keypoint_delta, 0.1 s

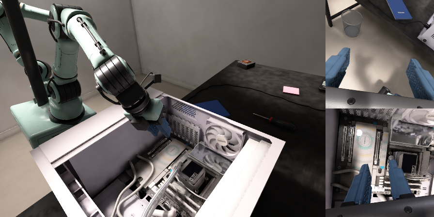R -32 353 384, 35 91 21, 87 -24 -43, 31. L -395 256 1049, 78 57 -25, -22 -12 -97, 94. Camera 570, -4 58 81, 100 8 0

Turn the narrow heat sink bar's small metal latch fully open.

R517525496474505484471513505 L500500500
